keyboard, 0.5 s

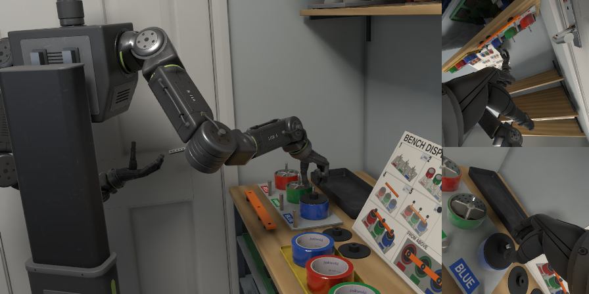R 232 497 1340, 0 100 -1, 88 0 48, 32, tips 13 17 105, 20 62 105, 5 62 105, -9 34 55, -18 33 50. L -256 402 1472, 46 -88 16, -88 -41 25, 81, tips 13 10 103, 18 -89 104, 3 -90 105, -11 -90 102, -24 -88 86. Base. Camera 607, -2 27 96, 100 7 0

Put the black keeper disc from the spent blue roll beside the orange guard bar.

R> d1 f19 w1 x2 thumb 0 -4 1 middle 0 1 0 ring 1 0 1 little -1 0 1
